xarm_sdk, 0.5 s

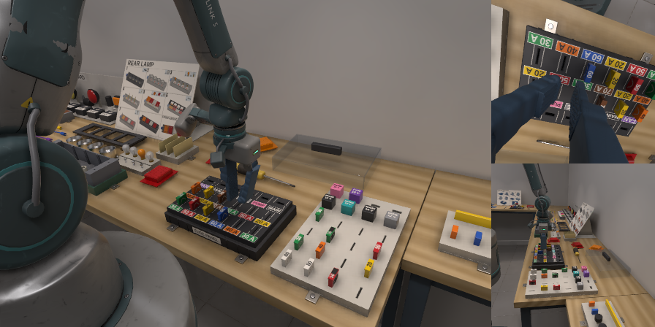R 404 -115 85, 2 6 -100, 37 93 6, 18. Base. Camera -175 -318 504, 84 24 -49, 23 -97 -9
arm.set_servo_cartesian([404.4, -115.3, 84.7, 176.3, -0.1, 158.3])
arm.set_gripper_position(173)
base.move(0.0, 0.0, 0.0)

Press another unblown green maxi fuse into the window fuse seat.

arm.set_servo_cartesian([436.8, -244.1, 54.4, 176.5, -0.1, 158.3])
